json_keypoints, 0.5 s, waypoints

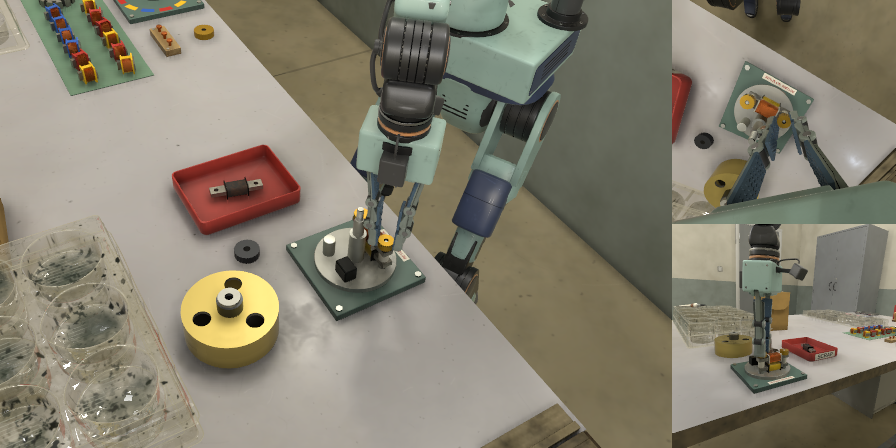R 498 151 89, 0 0 -100, -35 94 0, 21. Base. Camera 1084 451 755, -59 -39 -71, -59 80 5
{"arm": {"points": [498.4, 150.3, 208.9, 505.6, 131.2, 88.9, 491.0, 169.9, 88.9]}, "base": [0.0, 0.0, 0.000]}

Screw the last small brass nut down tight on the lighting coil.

{"arm": {"points": [498.1, 150.5, 206.8, 486.4, 139.5, 86.8, 510.1, 162.0, 86.9]}, "base": [0.0, -0.1, 0.000]}
